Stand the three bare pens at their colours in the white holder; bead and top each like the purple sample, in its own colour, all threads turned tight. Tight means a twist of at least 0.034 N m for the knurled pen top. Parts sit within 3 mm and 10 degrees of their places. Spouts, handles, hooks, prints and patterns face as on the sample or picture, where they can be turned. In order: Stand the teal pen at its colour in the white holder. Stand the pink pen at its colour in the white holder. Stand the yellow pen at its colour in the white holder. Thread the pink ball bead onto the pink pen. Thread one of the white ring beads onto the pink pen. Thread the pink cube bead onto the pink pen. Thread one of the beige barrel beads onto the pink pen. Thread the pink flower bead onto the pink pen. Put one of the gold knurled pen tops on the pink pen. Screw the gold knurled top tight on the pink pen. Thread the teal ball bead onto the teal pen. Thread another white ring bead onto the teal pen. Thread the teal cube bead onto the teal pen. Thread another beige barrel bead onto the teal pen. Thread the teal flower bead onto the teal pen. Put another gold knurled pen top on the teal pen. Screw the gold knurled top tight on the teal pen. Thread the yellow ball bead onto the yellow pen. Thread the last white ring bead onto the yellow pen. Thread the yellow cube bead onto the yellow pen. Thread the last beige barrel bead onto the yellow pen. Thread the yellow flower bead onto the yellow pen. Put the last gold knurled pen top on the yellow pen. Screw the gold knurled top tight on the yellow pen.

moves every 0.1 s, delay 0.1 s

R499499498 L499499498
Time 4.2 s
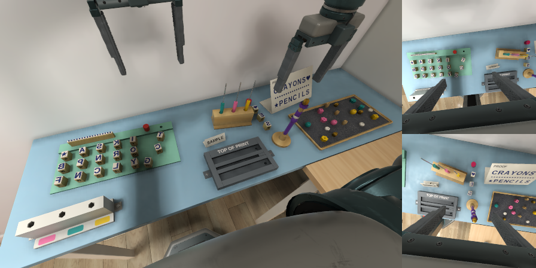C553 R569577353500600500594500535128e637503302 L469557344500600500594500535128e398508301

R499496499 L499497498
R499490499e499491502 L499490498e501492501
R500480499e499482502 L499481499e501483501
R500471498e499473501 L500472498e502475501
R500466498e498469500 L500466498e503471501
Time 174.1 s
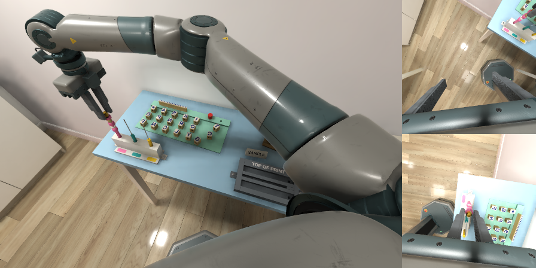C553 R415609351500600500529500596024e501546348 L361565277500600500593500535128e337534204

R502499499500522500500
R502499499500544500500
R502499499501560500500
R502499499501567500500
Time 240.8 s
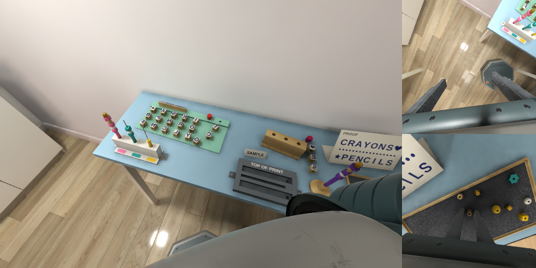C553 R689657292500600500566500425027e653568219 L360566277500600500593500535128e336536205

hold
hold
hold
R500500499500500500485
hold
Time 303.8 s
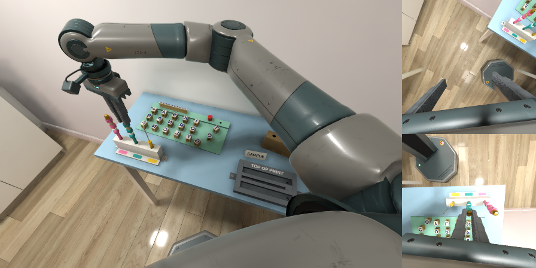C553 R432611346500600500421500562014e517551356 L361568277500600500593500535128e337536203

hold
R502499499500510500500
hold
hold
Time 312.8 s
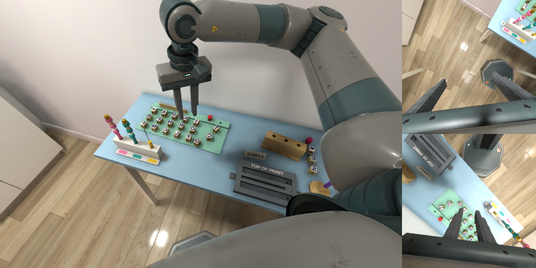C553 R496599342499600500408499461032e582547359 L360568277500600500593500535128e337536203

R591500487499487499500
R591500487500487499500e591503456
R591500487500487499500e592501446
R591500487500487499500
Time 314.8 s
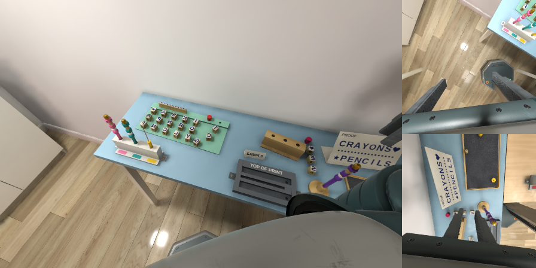C553 R640601319499600500457499410032e659545235 L360568277500600500593500535128e336536204

R574531460500487499500e488511455 Le500498500
R571539461500487499500e489513462
R568545461500487499500e490516468
R566548463500487499500e491517476 Le500502503
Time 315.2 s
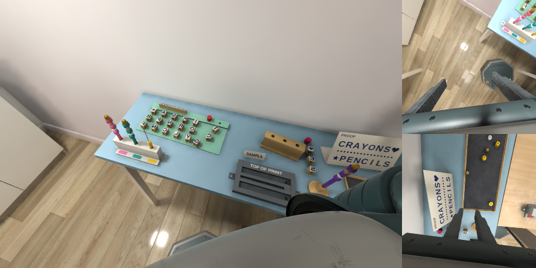C553 R664612307499600500471500404032e655550221 L360568277500600500593500535128e336536204

R564551463500487499500e493518482
R563552463500488499500e494520488 Le500499499
R562554463500489499500e496522493
R560554464500491498500e497523497
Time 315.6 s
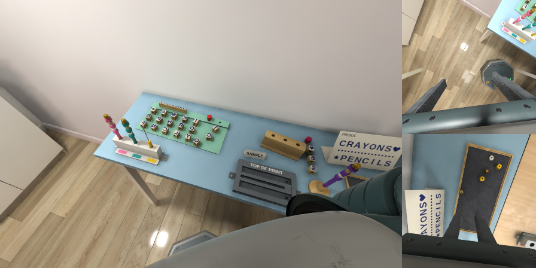C553 R683626296499600500483500401032e654554217 L360568278500600500593500535128e336536205

R554553468500493498500e499524503
R545551473e500523506
R530543483e502521510
R517534492500499499500
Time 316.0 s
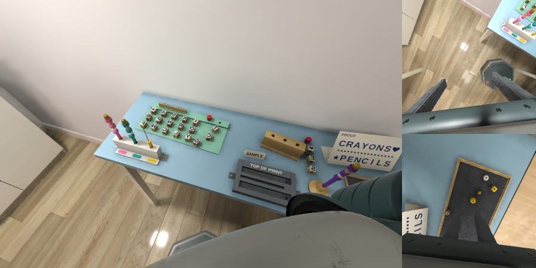C553 R702646284499600500492500400032e653564217 L360568277500600500593500535128e336536204

R507520499
R502510500
hold
hold
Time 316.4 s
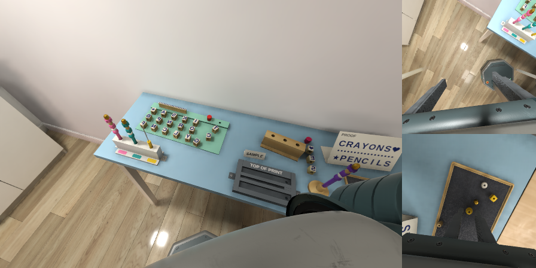C553 R705653282499600500492500400032e653566218 L360568277500600500593500535128e336536204

hold
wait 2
R499499500
R498499500
hold
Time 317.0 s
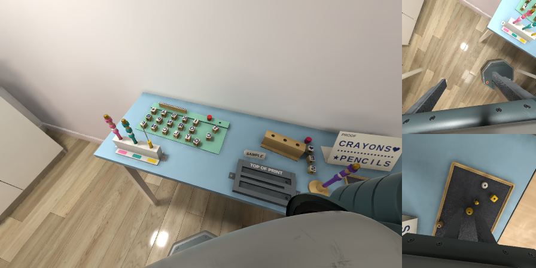C553 R705653283500600500492500400032e653566219 L360568277500600500593500535128e336536204

hold
hold
R499505499
R499511498
R499517498
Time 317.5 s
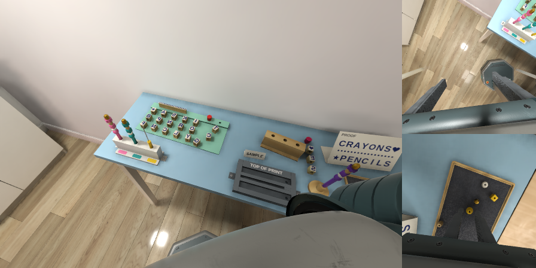C553 R705653283500600500492500400032e653566218 L360568277500600500593500535128e336536204

R500518498
R500516499
R500512500
hold
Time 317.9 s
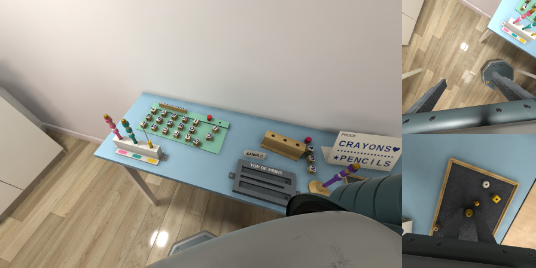C553 R705659282500600500492500400032e653569219 L360568277500600500593500535128e336536204

hold
hold
hold
R500500499500500500485
hold
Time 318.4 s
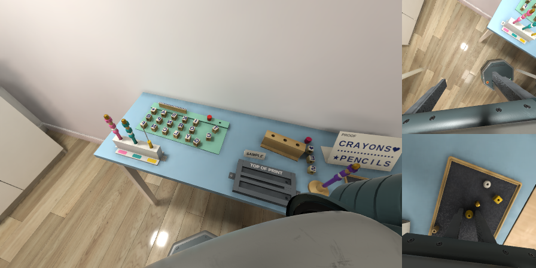C553 R705661282500600500492500400032e653570220 L360568277500600500593500535128e336536204

hold
R499499499500500500495
Re499504499
hold
hold
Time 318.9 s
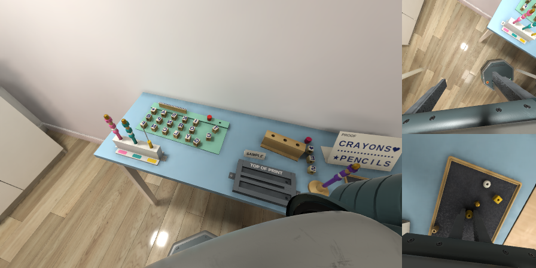C553 R704661282500600500492500400020e653570219 L360568277500600500593500535128e336536204

hold
R500489500
R499477501
R491461505500499500500
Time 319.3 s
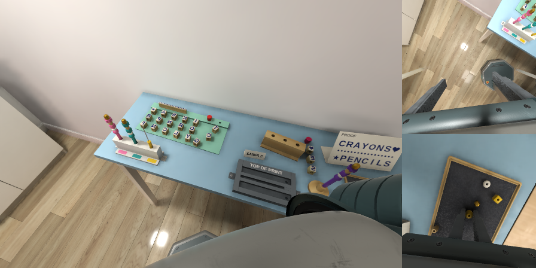C553 R705659282500600500492500400020e653569219 L360568277500600500593500535128e336536204

R480449512500498500500e500473490
R465443521500496500500e500473491
R453442529500494500500e501473495
R444444535500492501500e502476500
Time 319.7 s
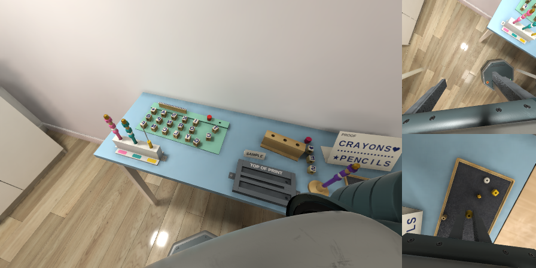C553 R698643287501600500495500400020e653560216 L360568277500600500593500535128e336536204

R440446537500490501500e504477506
R439447538500488501500e506479511 Le500500500
R439448538500487501500e508480517
R437449538500486501500e509484522
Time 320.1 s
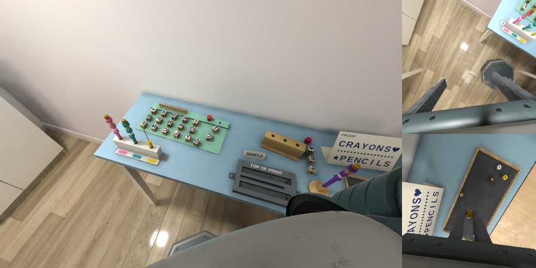C553 R679626299501600500506500400020e654553218 L360568277500600500593500535128e336536204

R436451537500486501500
R433455538500486501500
R430460538500486501500e511488541
R427467539500486501500e512493549 Le500501500
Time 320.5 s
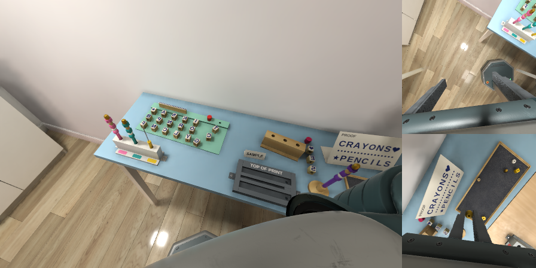C553 R658610311501600500521500402020e657547228 L360569277500600500593500535128e336536204

R425473538500487501500e511497557
R423479538500487501500e510497563
R420486535500487501500e507497569
R417492528500486501500e504500570
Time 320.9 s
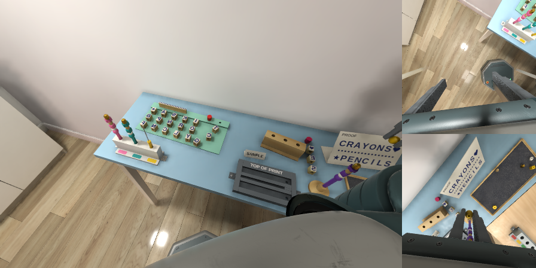C553 R636602322501600500534500406020e660546242 L360568277500600500593500535128e336536204

R415496520500486501500e500501571
R413498513500486501500e496503574
R412499509500487502500e491505579
R411499508500487502500
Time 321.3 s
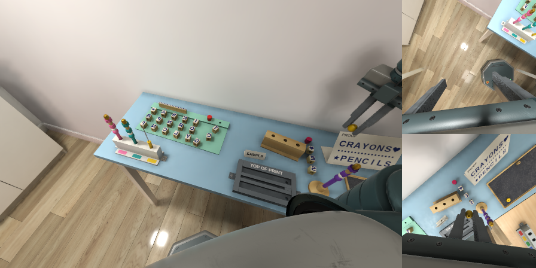C553 R609600330501600500548499412020e661546265 L360568277500600500593500535128e336536204

R411500507500487501500
R411500507500486501500
R411500507500486501500
R411499507500486501500
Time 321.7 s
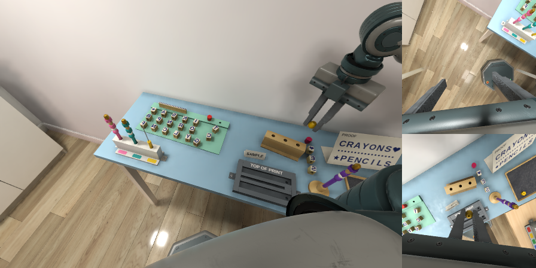C553 R576600333501600500562500422020e650548304 L360568277500600500593500535128e336536204

R411499507500487501500e433505599 Le500500501
R411499507500487501500e424504593
R411499507500487501500e417502584
R412499507500486501500e412502575
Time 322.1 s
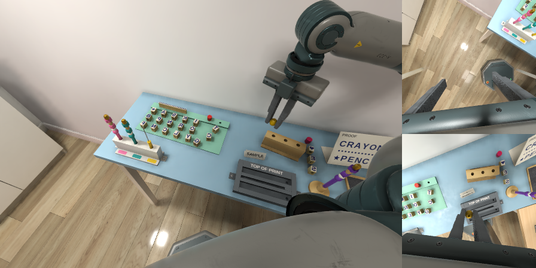C553 R547600336501600500574499432020e626550335 L360568277500600500593500535128e336536203

R412499507500486501500e409502565
R412499507500486501500e407501554
R412499507500487501500e409498544
R412499507500487501500e410485534
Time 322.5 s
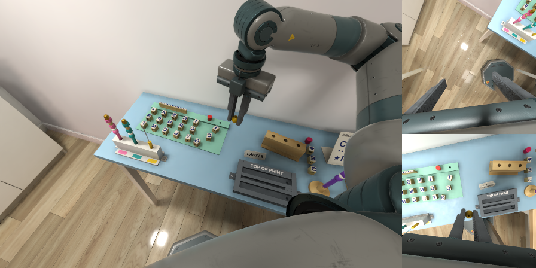C553 R518600338501600499583499445020e595550355 L360568277500600500593500535128e336536203

R413499507501487501500e411484526
R413499508501486501500e412487519
R413499508501486502500
R413500508500486502500
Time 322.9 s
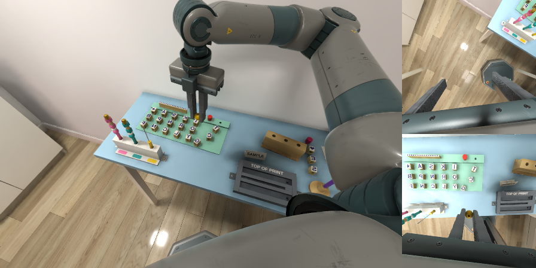C553 R489599341501600499591498458020e566545362 L360568277500600500593500535128e337536203

R414500507501487502500
R420501503501488501500
R430503499501489501500
R447506496501491501500
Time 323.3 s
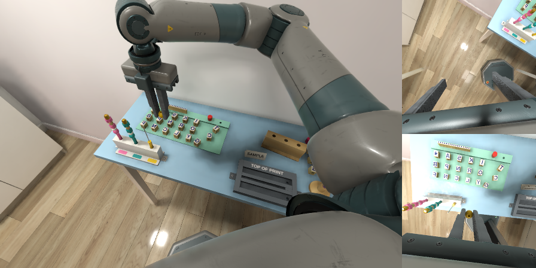C553 R461600342501600499596499472020e540545361 L360568277500600500593500535128e337536203

R465509497
R483507499500497501500
R494504500500498501500
R500501500500499501500
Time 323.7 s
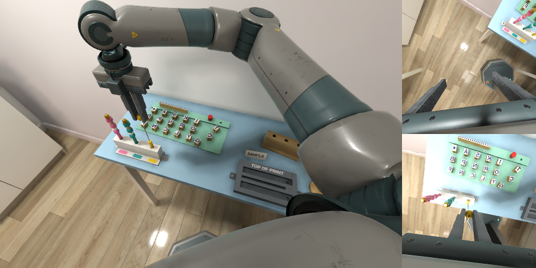C553 R450602341501600500598499478020e532547360 L361568277500600500593500535128e337536203

hold
hold
hold
hold
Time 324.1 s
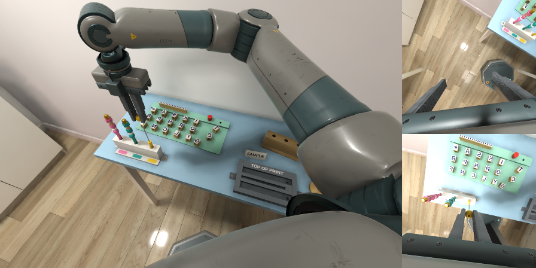C553 R449603341500600500598500479020e531547360 L361568277500600500594500535128e337536203

hold
R503498499
hold
hold
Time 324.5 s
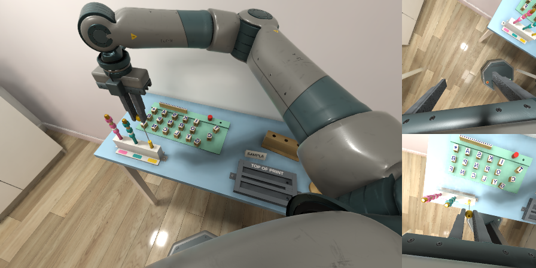C553 R449602341500600500598500479020e531547360 L361568277500600500593500535128e337536203

R502499499
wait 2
R502508499
R502517499
R501522499
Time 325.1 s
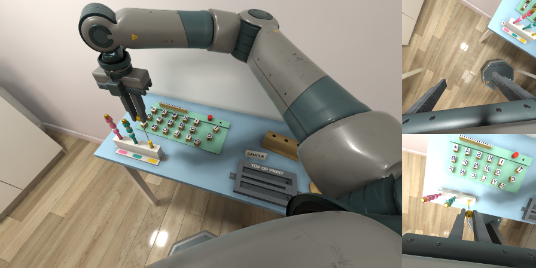C553 R449604341500600500598500479020e532547360 L361568277500600500593500535128e337536203

R501520499
R501516499
R502511499
R502506499
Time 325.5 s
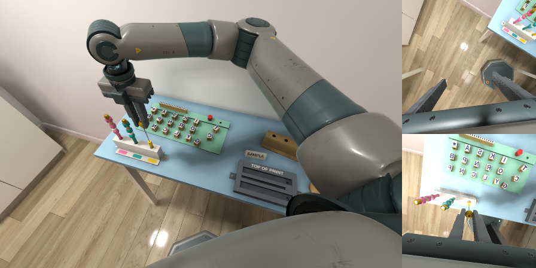C553 R449611341500600500598500479020e532552360 L361568277500600500593500535128e337536203

hold
hold
hold
R501507500
